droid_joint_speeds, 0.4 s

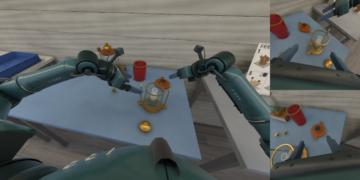R joints 53 31 -40 103 -131 78 16, 584 -112 179, 60 37 -71, 53 -85 0, 75. L joints 63 58 -59 129 -108 57 16, 445 99 197, 45 -60 -66, -79 -61 1, 110. Torso joints 356. Base. Head 13 44. Camera 109 18 488, 70 16 -70, 22 -98 0

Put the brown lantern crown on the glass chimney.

[0.12, -0.52, -0.27, -0.88, -0.55, -0.27, 0.23, 0.32, -0.21, 0.53, 0.11, 0.22, 0.19, -0.29, -0.16, 0.00, 0.000, 0.000, 0.000, 0.000, 0.00, 0.00]
